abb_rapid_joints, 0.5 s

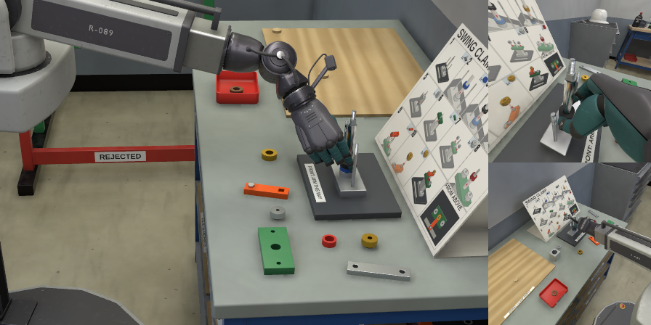R joints 0 79 51 -42 -47 107, 714 -80 922, 52 12 -84, 24 -97 1, 8, tips 16 27 122, 15 67 123, 7 32 70, -8 29 64, -17 31 56. Torso joints 686. Camera 589 -1377 1661, -5 86 -50, 100 7 3
MoveAbsJ [0.2,78.7,50.7,-41.5,-46.6,107.3], vmax, fine, tool0;
g_MoveTo 7.7;
Set_thumb [16.3,27.0,121.9];
Set_index [15.2,66.9,122.8];
Set_middle [6.9,32.4,70.1];
Set_ring [-7.9,28.9,64.5];
Set_little [-16.8,31.0,56.2];
Set_torso [685.6];

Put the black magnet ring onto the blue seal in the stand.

MoveAbsJ [0.2,79.2,49.6,-41.1,-47.1,106.7], vmax, fine, tool0;
g_MoveTo 11.0;
Set_thumb [16.2,25.0,122.2];
Set_index [15.0,69.0,122.9];
Set_middle [6.8,32.3,69.9];
Set_ring [-7.8,29.7,64.7];
Set_little [-16.8,31.0,57.1];
